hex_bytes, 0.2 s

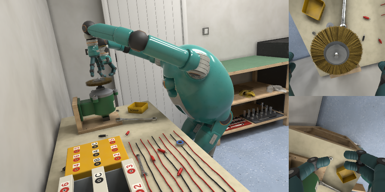R -281 267 1411, 1 100 0, 77 -1 63, 26, tips 0 -22 130, 12 21 131, -12 21 131. L -279 186 1133, 0 100 0, -5 0 -100, 126, tips 0 93 134, 12 -92 135, -12 -92 135. Base. Camera 1282, -3 29 96, 99 12 0

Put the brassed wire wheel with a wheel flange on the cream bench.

800800800800800800CC38008008008008008008008008007F87F98D08098197FE000800800800800800800800800800800800800
